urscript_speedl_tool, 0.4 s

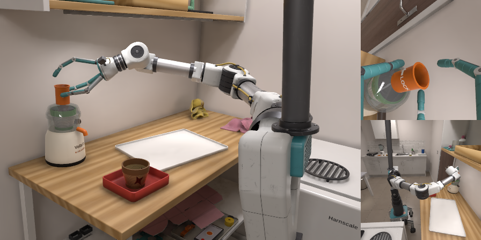R -403 251 1132, -90 40 -19, -38 -47 80, 74, tips 0 -43 200, 37 22 199, -37 22 200. Base. Camera 533, 2 30 95, 100 -6 0

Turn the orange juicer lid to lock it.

speedl(in_tool([0.001, 0.000, -0.001, 0.00, 0.00, 0.00]), a=5)
rq_move(167)
set_thumb([0.000, 0.022, -0.001])
set_index([-0.019, -0.012, 0.000])
set_middle([0.019, -0.012, 0.000])
set_base([0.000, 0.000, 0.000])
